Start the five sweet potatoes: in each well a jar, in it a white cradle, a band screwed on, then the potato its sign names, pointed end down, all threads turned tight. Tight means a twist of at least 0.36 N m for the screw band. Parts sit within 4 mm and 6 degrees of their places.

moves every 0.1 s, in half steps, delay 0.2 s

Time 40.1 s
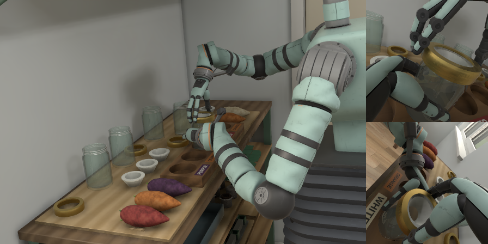C517 R505596585501600500464500407081t512490603i518589604m503589606e561575653 L505613583532541586594500465072t512504605i518418606m503421606e542615472

R504498498498400501500e450474445
R504496498500404500500t501506501i500495501m500498500
R504496498501428502500t501509501i500492501m500492500
R502496499501456502500t500508501m500489500
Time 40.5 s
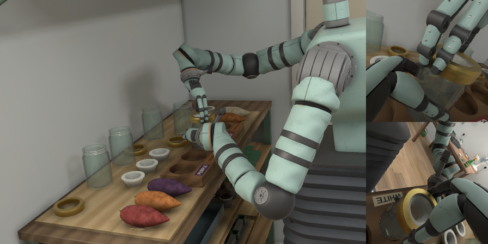C517 R505596585500600499538499408081t512490603i518589604m503589606e551569642 L505613583532541586594500465072t513504605i518418606m503421606e542615472

R503496501500480500500t500506500i500499500m500496500
R503496501500494500500t499502501i500498501m500501500
Rt499509501i500493501m500499500
Rt500515501i500488502m500495500
